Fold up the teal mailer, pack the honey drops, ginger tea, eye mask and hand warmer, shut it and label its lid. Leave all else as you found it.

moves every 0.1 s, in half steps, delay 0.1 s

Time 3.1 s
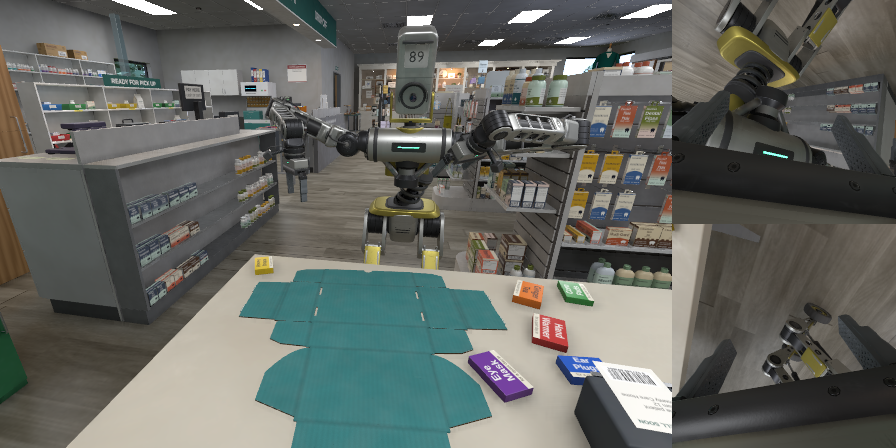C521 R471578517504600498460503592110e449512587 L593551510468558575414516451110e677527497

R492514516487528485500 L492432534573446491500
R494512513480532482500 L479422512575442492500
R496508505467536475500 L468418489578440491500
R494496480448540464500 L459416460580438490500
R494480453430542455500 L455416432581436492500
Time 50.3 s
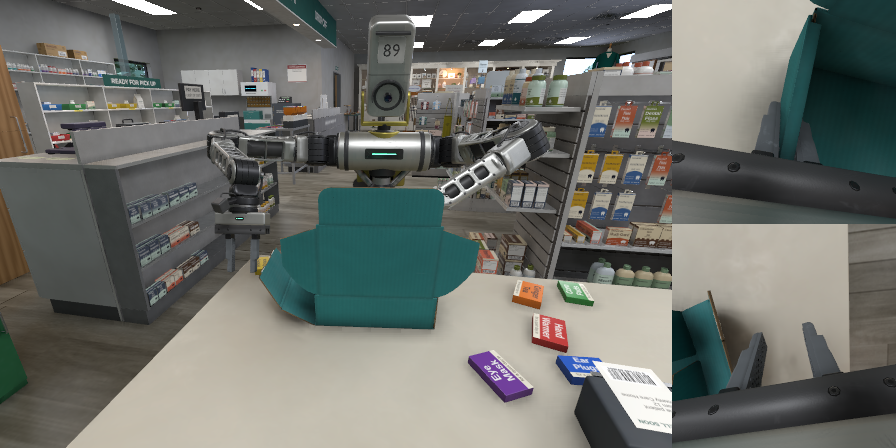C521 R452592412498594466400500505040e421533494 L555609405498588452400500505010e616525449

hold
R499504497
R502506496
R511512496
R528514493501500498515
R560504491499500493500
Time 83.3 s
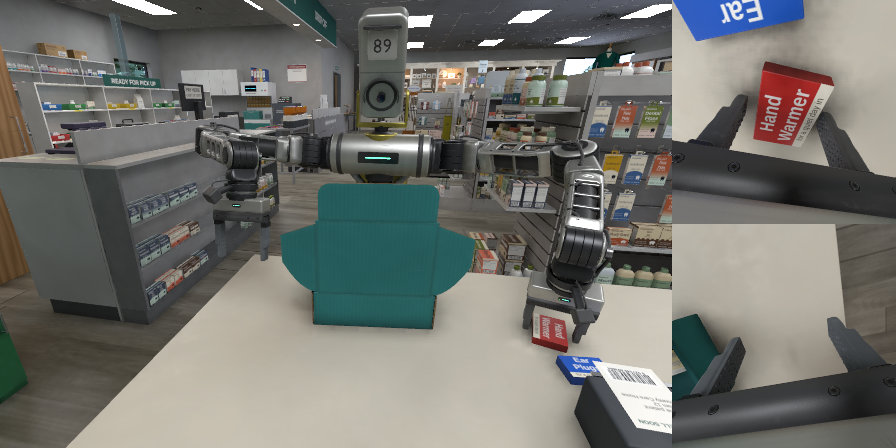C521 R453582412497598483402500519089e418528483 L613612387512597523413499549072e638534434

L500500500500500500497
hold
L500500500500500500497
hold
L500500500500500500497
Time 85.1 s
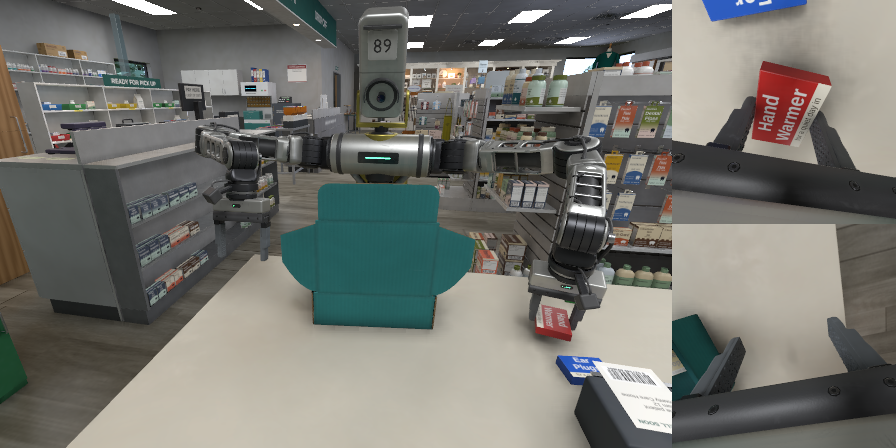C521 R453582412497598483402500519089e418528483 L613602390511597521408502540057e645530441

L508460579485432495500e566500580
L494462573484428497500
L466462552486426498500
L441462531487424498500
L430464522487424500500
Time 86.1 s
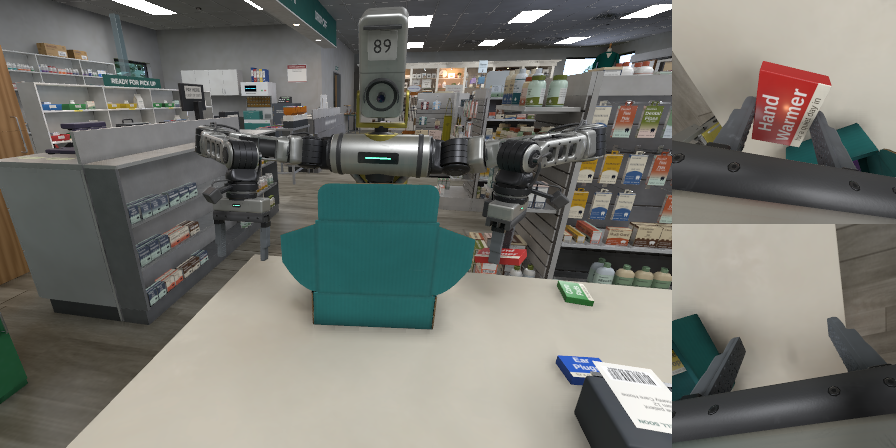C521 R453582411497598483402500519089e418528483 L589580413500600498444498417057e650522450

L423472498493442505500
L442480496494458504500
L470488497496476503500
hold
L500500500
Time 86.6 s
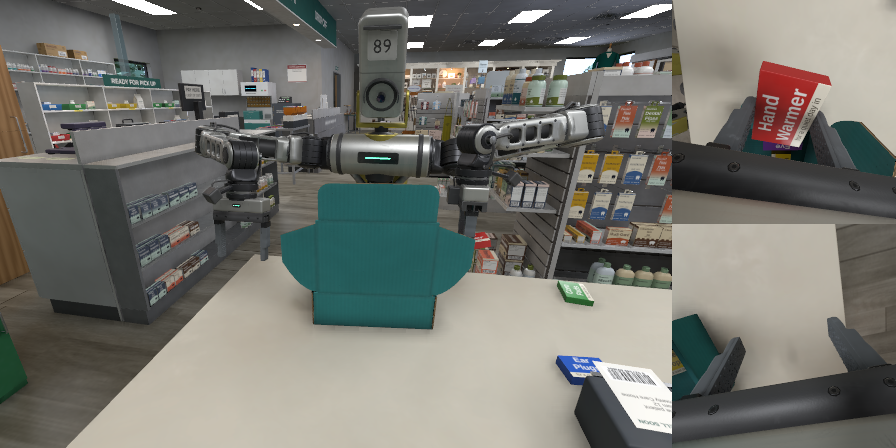C521 R453582412497598483402500519089e418528483 L574574412498600492481492402057e642515443

hold
B499500501
B490500507
B475500519
B461499530
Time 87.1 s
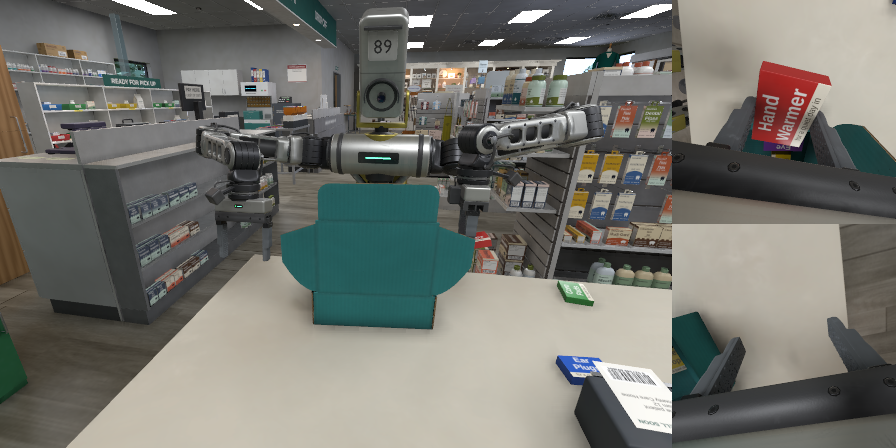C521 R457583414497598483401500516089e420528485 L577575417498600492484492402057e645515451

R503496504 B454498536
B454498536
L500500500 B462499530
B477500518
hold
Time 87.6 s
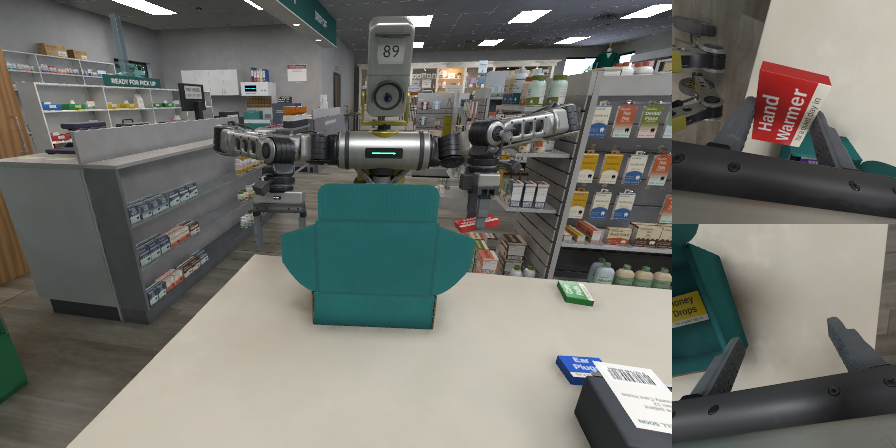C521 R474582427499598482400500505089e428528492 L592574445499600491495491401057e656516485

L498502495
hold
hold
hold
hold
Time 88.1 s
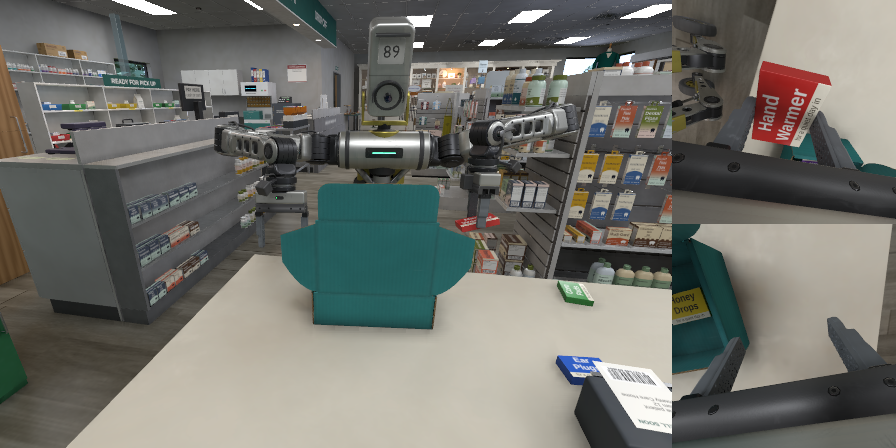C521 R473582426499598482400500505089e428528492 L592574444499600492495492400057e655515484

L453508482503500504500
L406514464503500508500
L387518454504500511500
L385518453504500511500e411494431
L384518455504500511500e406500437
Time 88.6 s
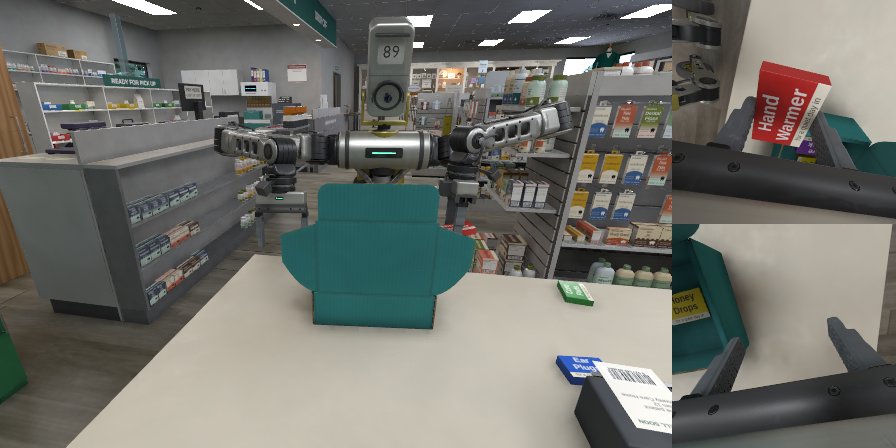C521 R473582426499598482400500505089e428528492 L573578436494600494495494400057e643514472

L382518454504502511500e404508445
L383518453503502512500
L385518453503500512500
L385518453503500512500
L382516454502500510500
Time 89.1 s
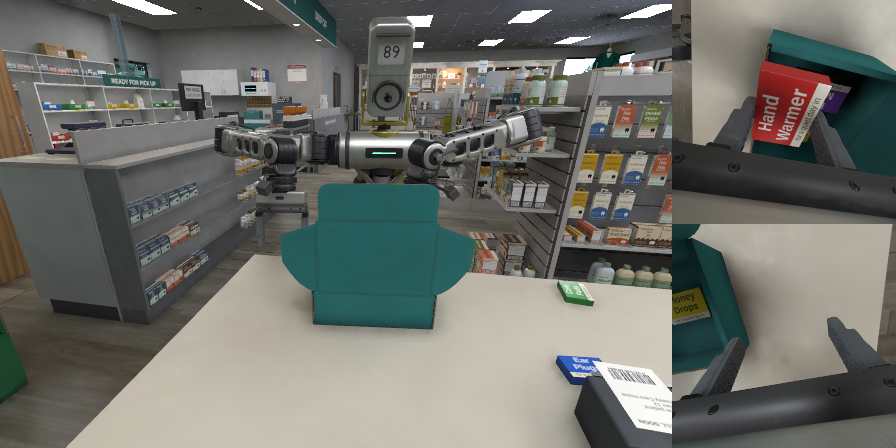C521 R473582426499598482400500505089e428528492 L538583422483598499495498400057e611519455

L385518453502500510500e386536483
L388522455503500512500e386542492
L409540463502500510500e404552501
L437560474501500507500e427552505
L468576484
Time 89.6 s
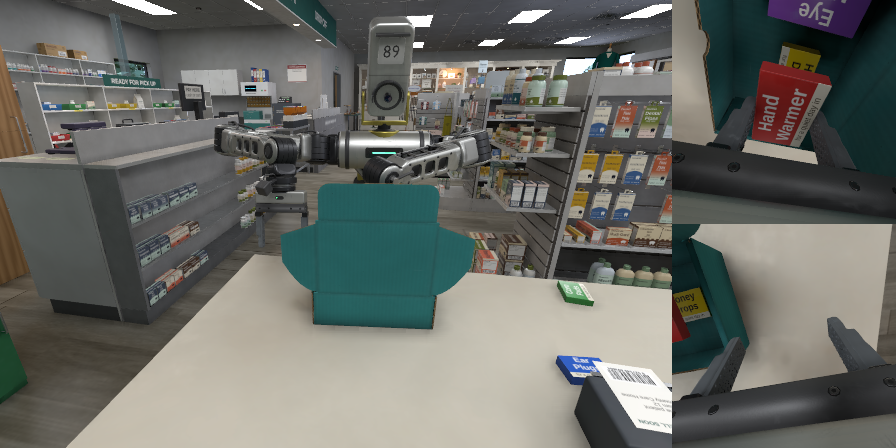C521 R473582426499598482400500505089e428528492 L511593412475597502494501400057e583532454

L490580493
L499560497
L501532498498500499515
L502512501
hold
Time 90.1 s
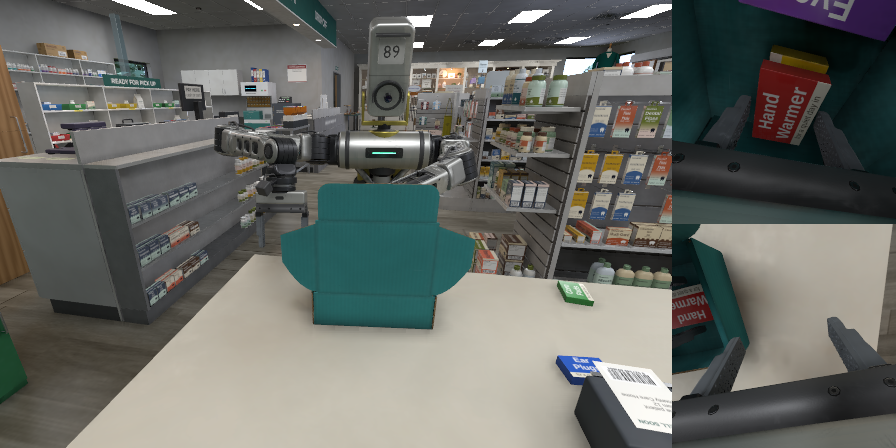C521 R473582426499598482400500505089e428528492 L510607411475597502494500400072e580540454

hold
hold
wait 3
L499500497
hold
hold
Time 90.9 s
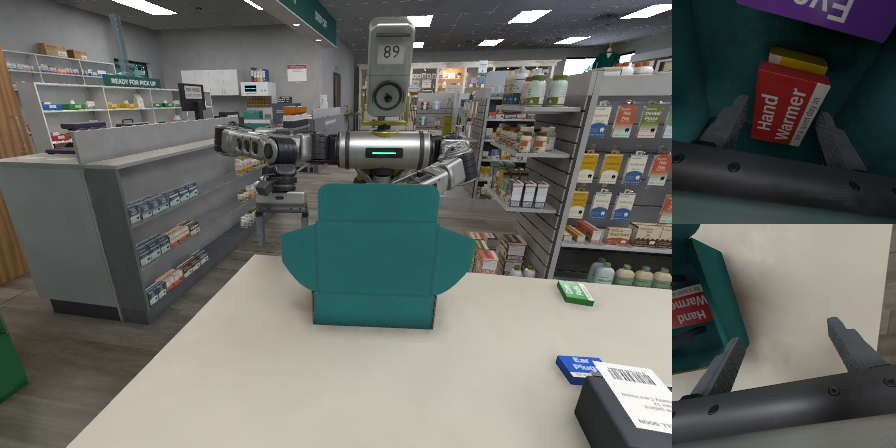C521 R473582426499598482400500505089e428528492 L510607411475597501494500400072e580540454

hold
L500450500
R506502501497500501477 L500400500499502502500
R539506501481500502500 L504384500492516498500e510436503
R575514501465500503460 L508392502485534495504e507434508
R588520502459502502479 L507394503477552493500e510436511
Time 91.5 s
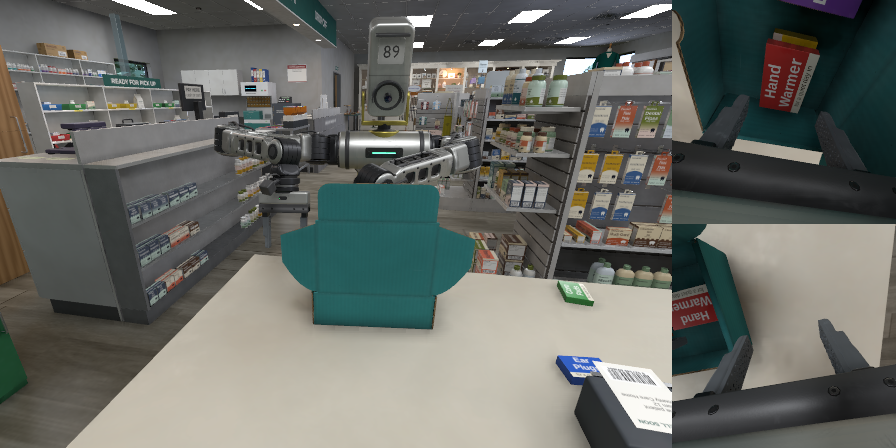C521 R477583426498597476400500505066e428528492 L510589411475597500489497401072e582531454

R583528502460500501493 L510398503469566492505e514440511
R557550496471500500500 L511400501467570491500e518446513
R529570490487500500500 L511400501467570491500e519446516
R510568489496500500500 L508400502465572490500
R500550491 L510400503465572490505
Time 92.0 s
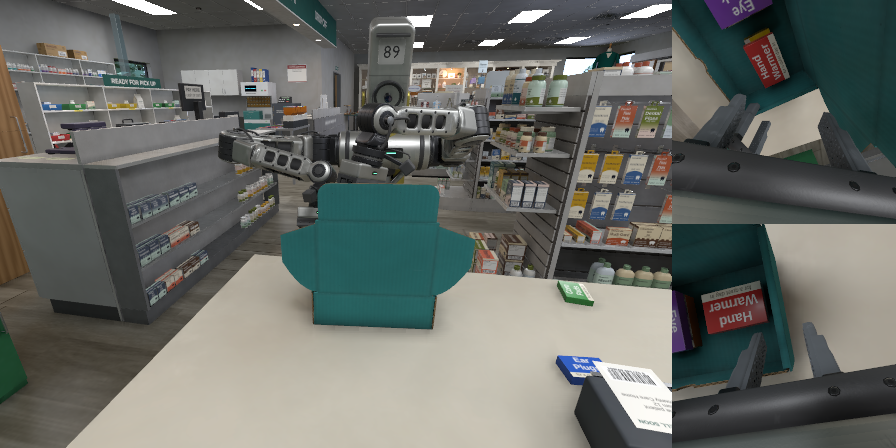C521 R495596425497586449400499506040e434534484 L513558411478596484430473434079e587512458

R498526495 L511412501466570488500
L515428496465568485500
L517448493465568481500e522472510
R499500502 L520462490463566476505
L519468489461566475500
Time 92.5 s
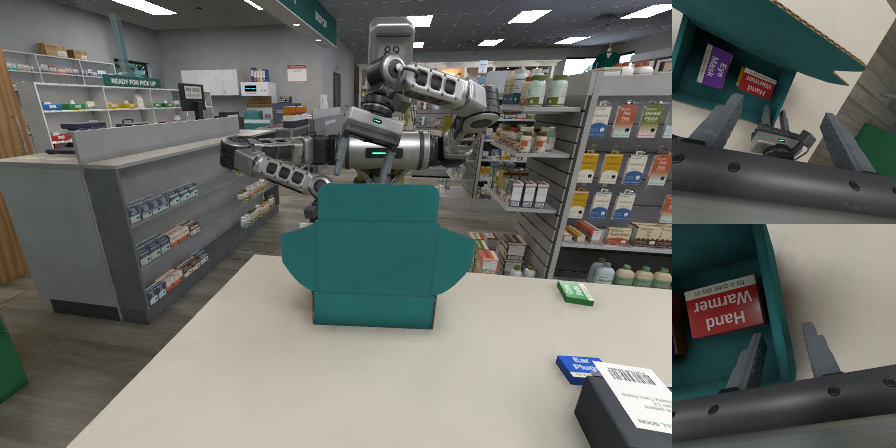C521 R495601424497586449400500506040e434536483 L517537411476591467403476502089e593503461

L519468489461566475500
L519466489461566475500
L518470491462566473505e537490507
L521482488463564471500e539496506
L523496484461562470500e544504501
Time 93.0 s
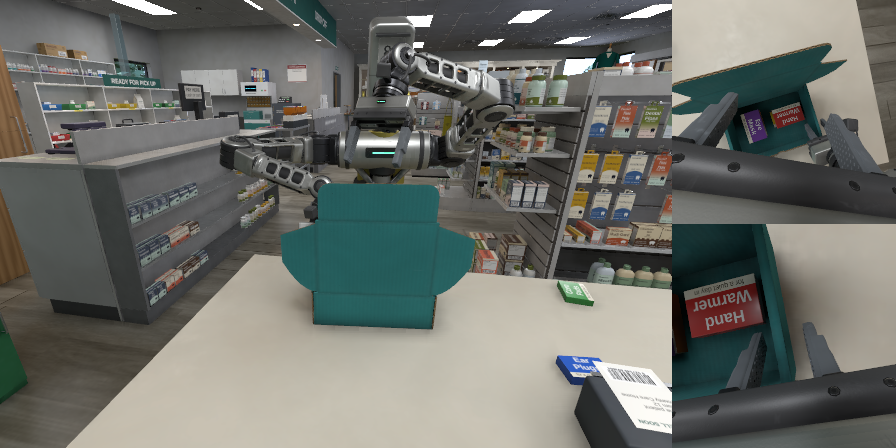C521 R495601424497586449400500506040e434536483 L522529408472582451423512563094e603501463

L525518481458558467500
L528534478456556463505
L528538478456554463500
L527540475456552463500
L516544468462546468500
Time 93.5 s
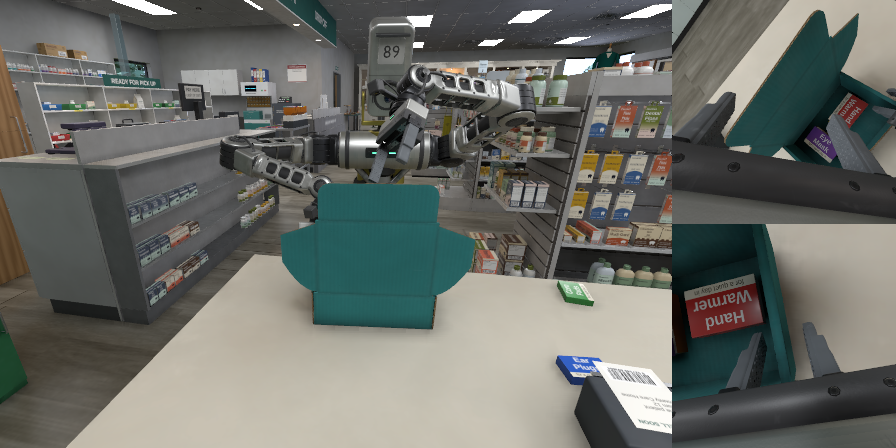C521 R495601424497586449400500506040e434536483 L529535403467571438471555578099e614505462

L501550461472536475500e513526491
L488550456483520485500e489522486
R500500500500500500460 L481542457494506495460e475522483
L486524473500500500460
L495508491500500500460
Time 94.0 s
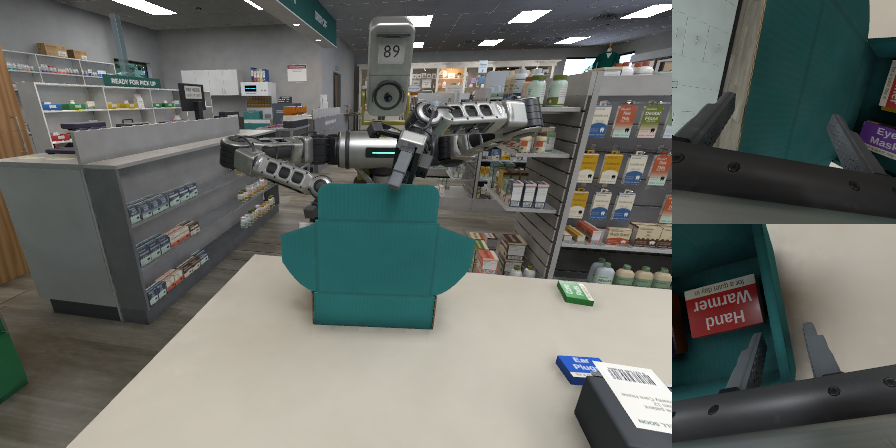C521 R495601424497586449400500506014e434536483 L528548391462563432504574567076e615513458

L501504503502500501460
L501504503502500501460
L501510498503500499490
L502502496500498500494
L501502498500498500493
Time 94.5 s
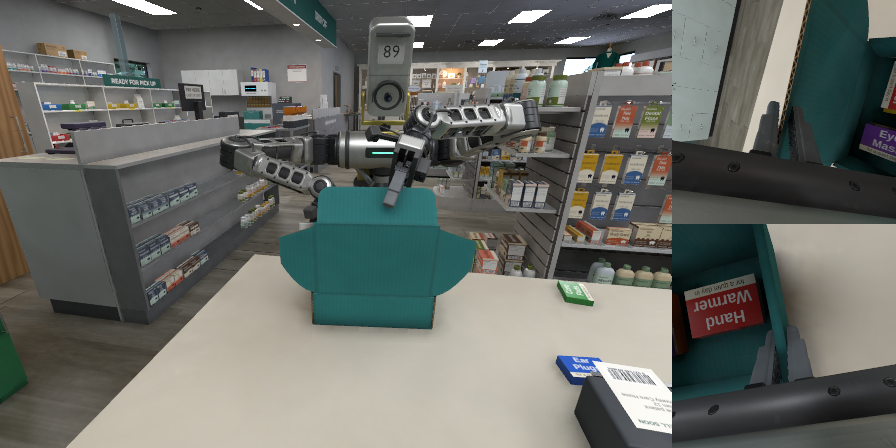C521 R495601424497586449400500506009e434536483 L528548391462563433504574567014e615513458

hold
hold
hold
hold
hold
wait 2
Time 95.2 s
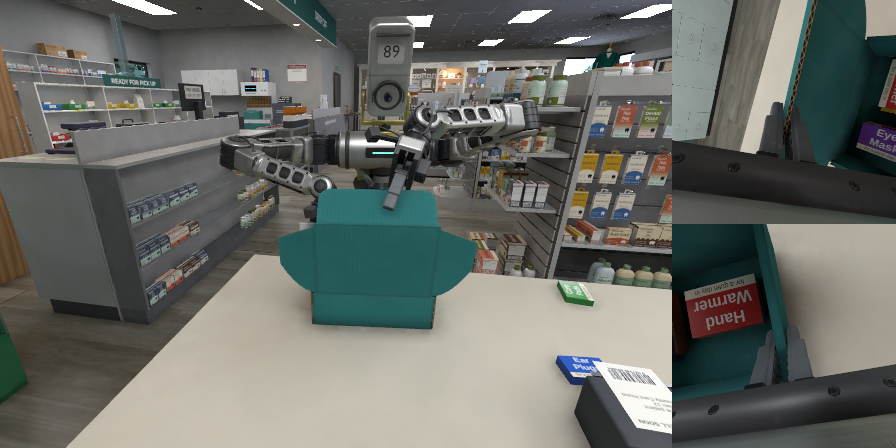C521 R495601424497585448400500506009e434536483 L528549391462564434504573568005e615513458

hold
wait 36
L502504501472498502500e513494506
L503512504450498503500
L503514508443500504500
L503518508443500504500
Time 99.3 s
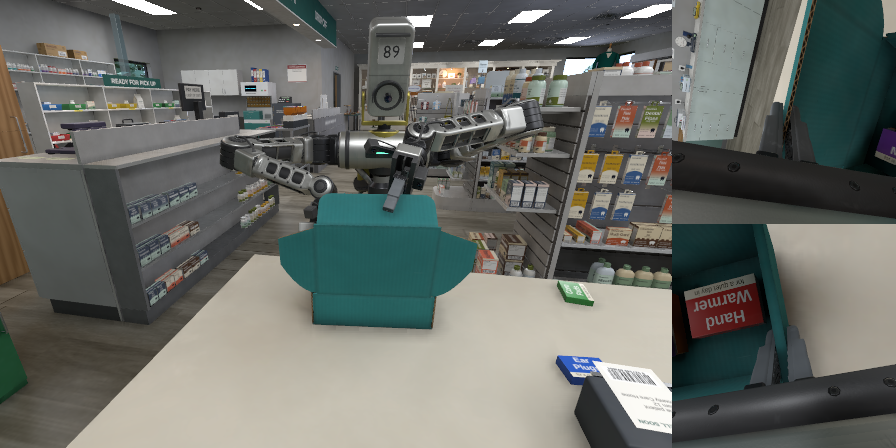C521 R495601424497586449400500506009e434536483 L528550392461547420503587550005e617513459

L503520504440500504500
L502524501437498505500e494576480
L503526499434498504500
L503528499429498504500
L502530496434498504495
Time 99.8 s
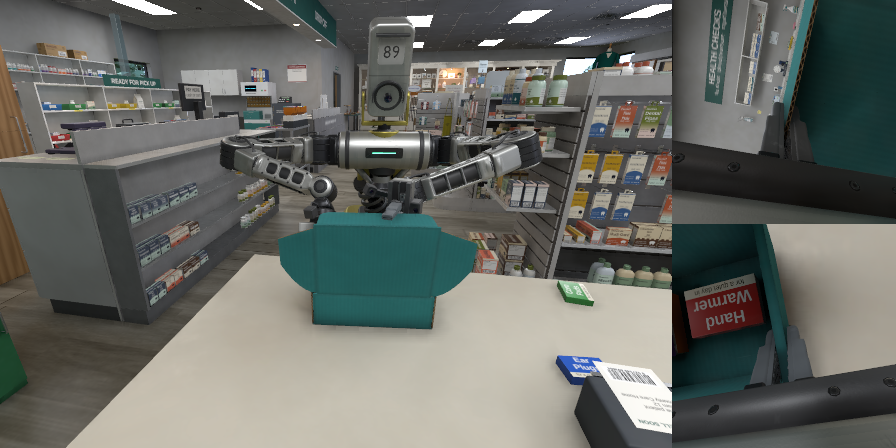C521 R495601424497586449400500506009e434536483 L528555393460486409499599485003e616536453

L502528496443500504500e468570493
L503520512e479532497
L505504540514498498500
L506500571541498498500
Re500498500 L507504601546500498500e530470508
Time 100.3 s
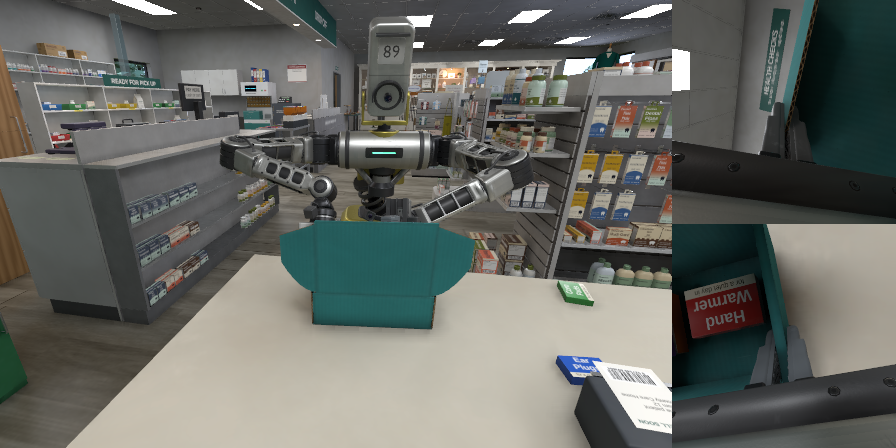C521 R495601424497586449400500506009e434536483 L529556402461474412498596473002e616540453

Re500496500 L507516610541500498500e516482503
Re500496500 L506530607537500498500e502502501
L504542593528502498500e492514498
L502546574516504499500
L501522536513504500523
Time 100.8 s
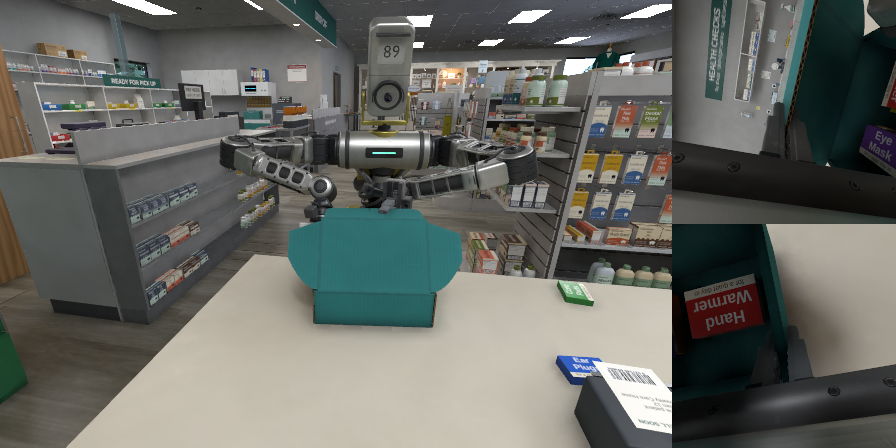C521 R495601424497585448400500505009e434536484 L531564428462502408500600502002e615541453

L497480488521504499500
L495452446528504498536
L496444420530502497500
L504448442527502500510e532448516
L515456487517502502500e528458516
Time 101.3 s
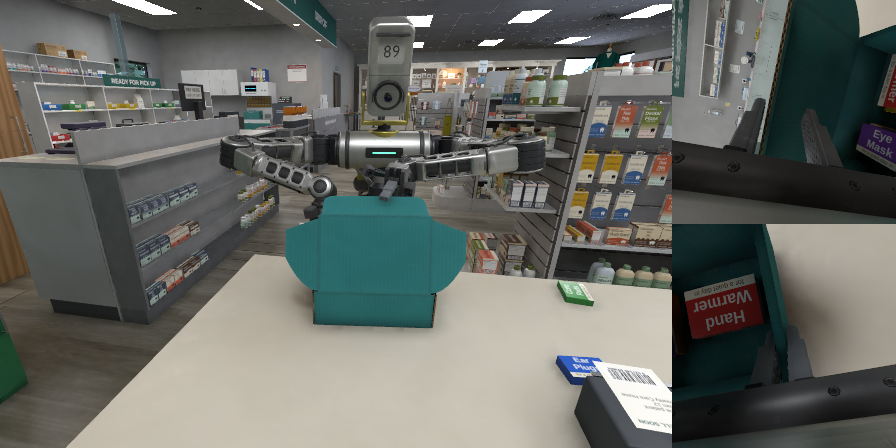C521 R495601424497586449400500505009e434536483 L530554416461524411502597525050e623530456

L519472511509500500500
L511488510
hold
hold
R500492500500500500526 L505492522526498515505
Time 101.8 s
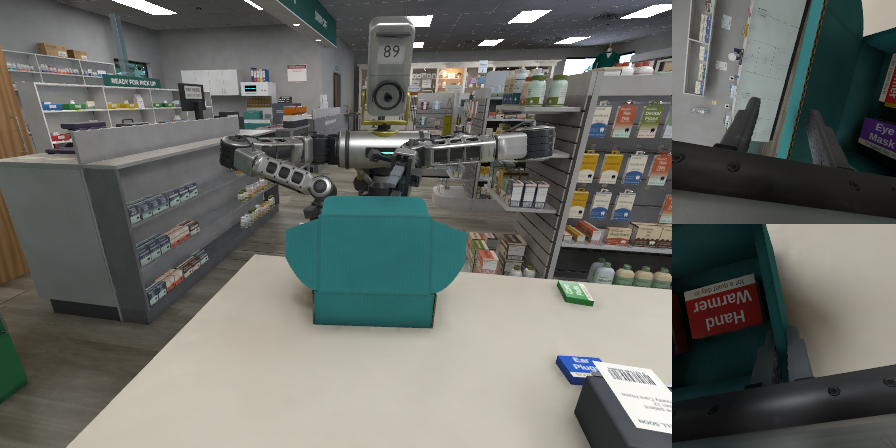C521 R495601424497586449400500505009e434536483 L533550418461528412502596529050e625527457

R499480502500500500527 L511484547552498530510
R498446513500502500500 L513480557563496535500
R490416520500502500505 L515480552563492535510e531486519
R468404516503506499500 L521476530556480531500
R444406506504510495507 L529474505548464525510
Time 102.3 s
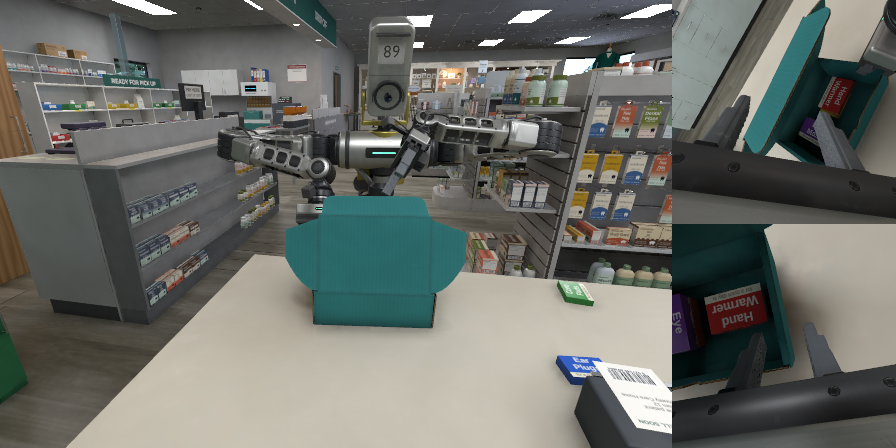C521 R491585427496586449400500508041e430529489 L537544430454557432471563572070e633524462

R428410497505512494500 L537476478542450518500
R425414490508512493517 L542478458538440514505
R438418477518508486500 L544488446537436511500
R459422460526504479517 L542498436540438510505
R490432442529504476500 L539504432542440509500
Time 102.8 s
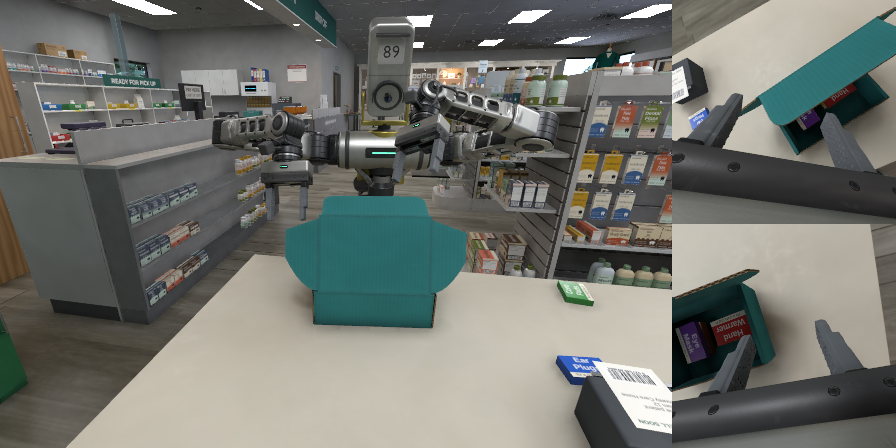C521 R475563424501591459402509516079e425524498 L547540420479575438429532563090e629519461

R515444427528510478514 L538504434542442509505e459486489
R528460423527514484500 L537502438540444510500
R536474426526516492513 L535502441538446509507
R542504440527512504500 L530516448540446508500
R544542459533502520500 L524536454542444509507
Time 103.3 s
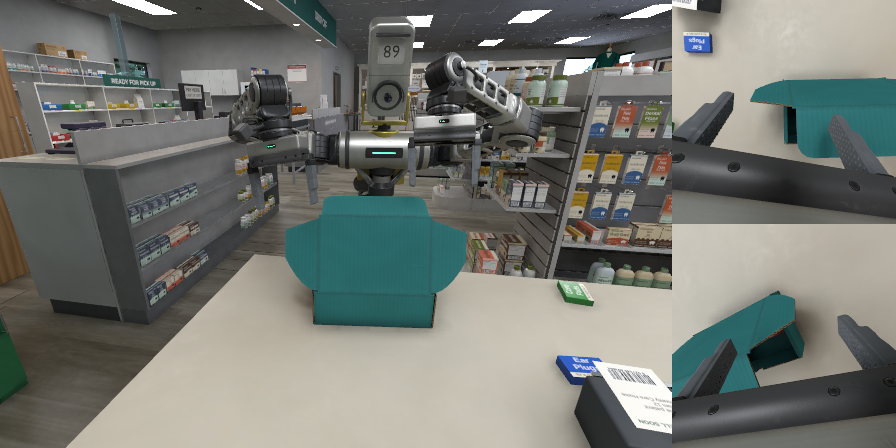C521 R483552404511599487406515531109e450517475 L557541402499595470402504518102e613517456

R535562477526496524500 L516564466541444507500
R522564491513496515500 L509588482539450506500
R507556499 L498590495528466502500
R503542499 L495576497513484502500
R502526501 L496558498502494501500
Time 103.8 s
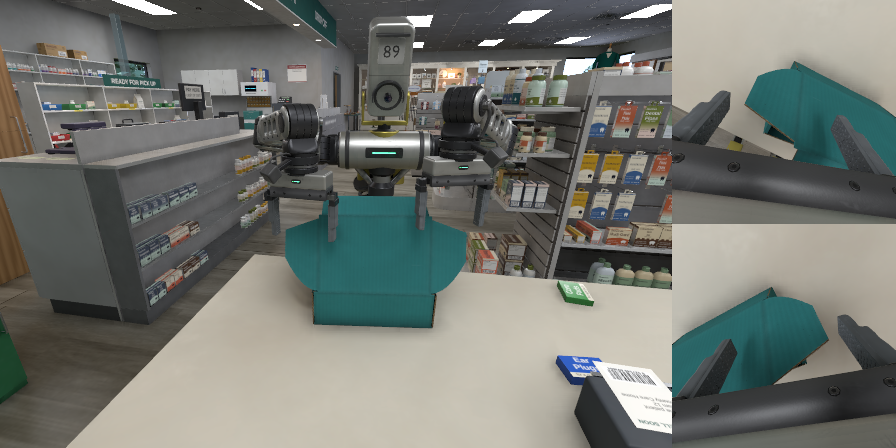C521 R488567401500600500404500529109e462522467 L559562397500600500402500481109e601527453

L498542499500498500500e510516498
L498524499
hold
hold
L497500501
R506500501500496500500 L492500503500504500500
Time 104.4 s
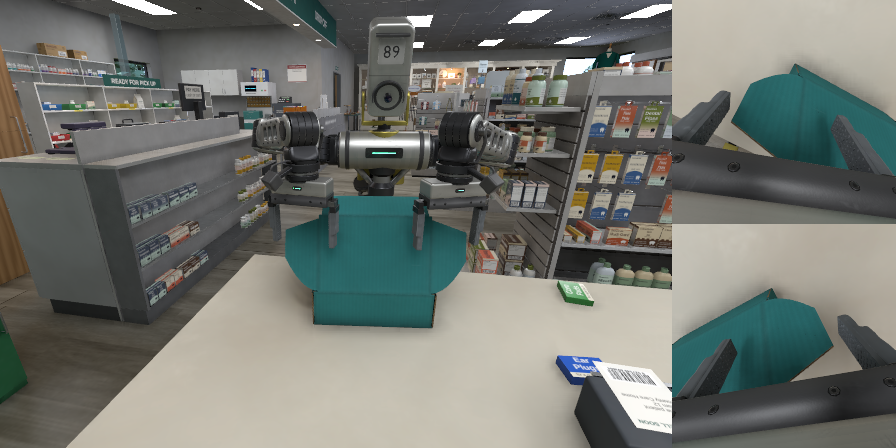C521 R489569401500600500404500529109e462523467 L558568397500600500402500480109e602529452

R514500502500492500500 L487500505500508500500
R518500504500494500500 L486500506500508500500
R515502505 L486502506500502500500
R512504508500506500500 L489504510500492500500
R514508513501516498500e491494505 L487506514499484502500
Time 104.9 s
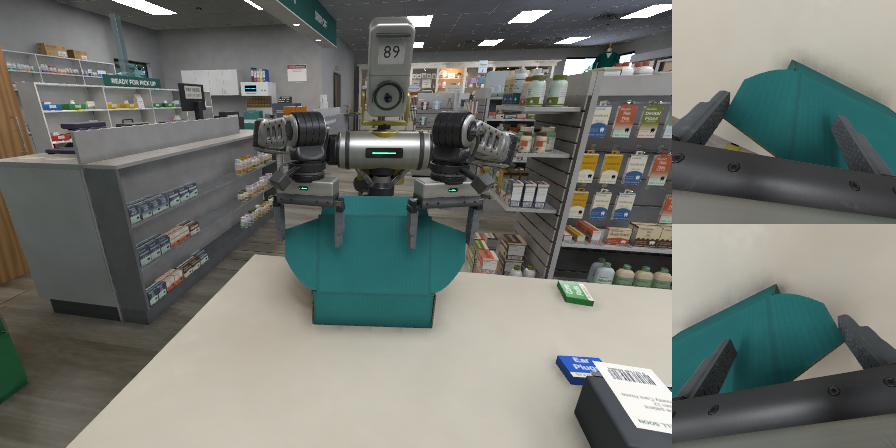C521 R491569402499600500404499527110e462523467 L556569398501600500401501483110e601529452

R516510517501526498500 L485508517499476502500
R518512518499534497500 L483512521501466503500
R526514519501542494500 L476512522502458505500
R533512520501546489496 L469512523502454510496
R542512518503544484500 L460510523503454517500
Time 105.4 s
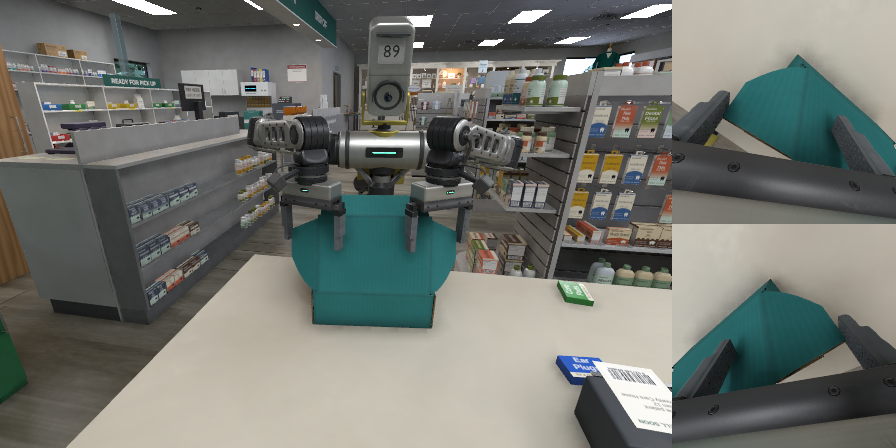C521 R494571406501600500417501556110e457522469 L554571403499600500411499454110e606532452

R549510517504538478491 L454508522507460523500
R557508514504530473500 L448506520508468526500
R560506513503518470500 L446504516505478527490e512516503
R542504514489502477500e471506515 L463500511489492523500
R526498515471492486500e450498529 L480498515472506517500
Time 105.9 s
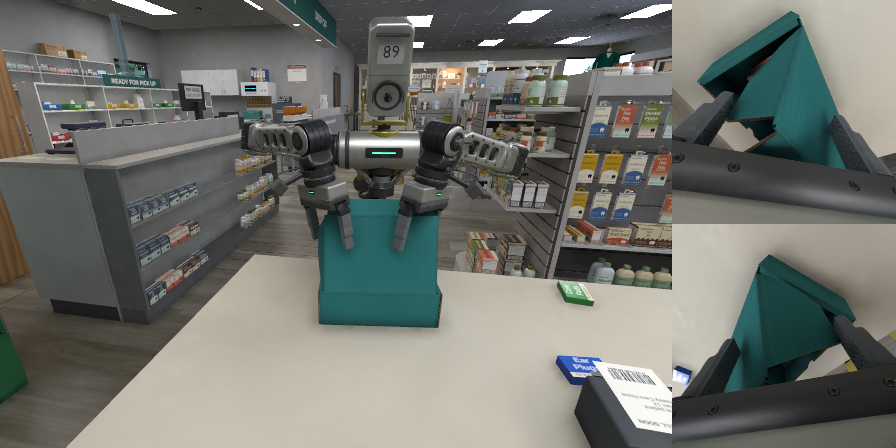C521 R505573409522598496441517579101e451525472 L543573408478598499432484428101e611536452

R516496517462490495500e449498533 L489496514462508510500
R508502515464492501500e455500534 L496504513462504501500
R505518522465496503500 L500522518462498500500
R503536530465500503500 L502538523464494501500
R501546529469504500500 L503548526469494500500
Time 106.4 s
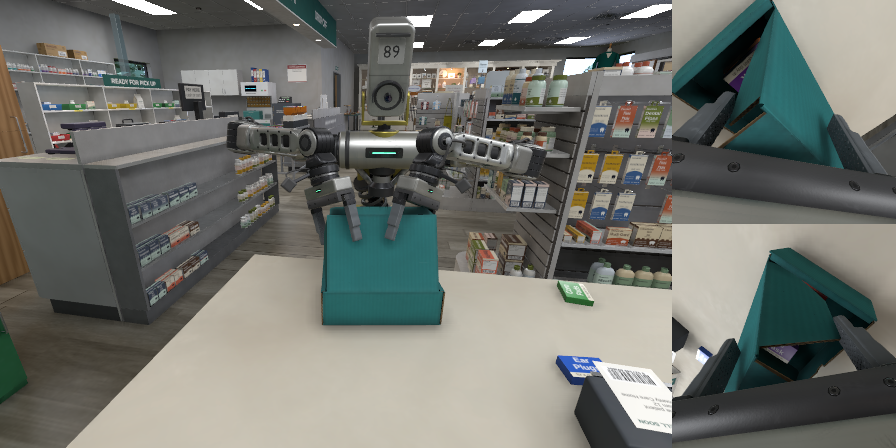C521 R507574413523592468439540568101e440525479 L541574412473591470431460439100e622537455

R499556526478504500500 L503550521475494501500
R499534515488502501500 L502528510486494502500
R499516506
hold
R500500500500500500500 L500500500500500500500
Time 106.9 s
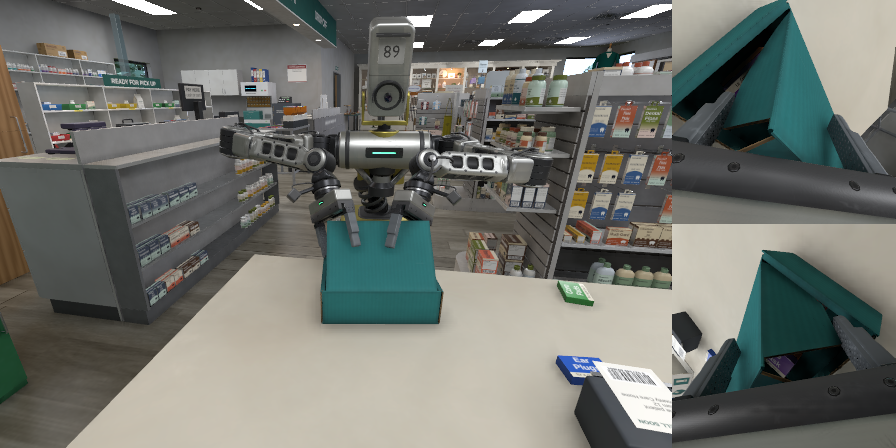C521 R507582418522584450441553561100e434528484 L542582417473584452435448445101e627542457

R500500500
hold
hold
hold
R500504500502500501500 L499502497503500499500
R500506500 L497504496
